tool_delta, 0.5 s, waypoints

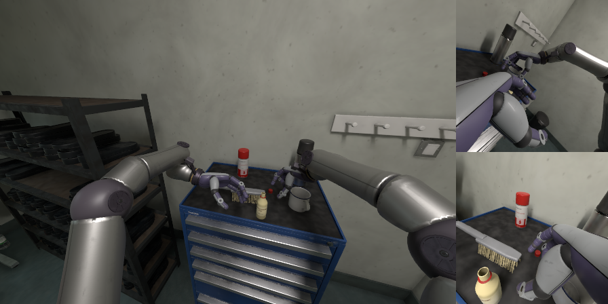R 214 409 539, -44 90 5, 4 -4 100, 36, tips 16 10 137, 26 91 138, 6 36 98, -11 31 88. L 23 353 402, 53 37 -76, -82 -2 -58, 65, tips 17 -11 137, 26 -92 138, 5 -93 138, -16 -93 134. Camera 1480, 0 40 92, 100 0 0

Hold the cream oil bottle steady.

R494539495498458497500t500499500i500500500m500500500r500500500 L444456490569520493501t500500501i500499500m500500500r500501500
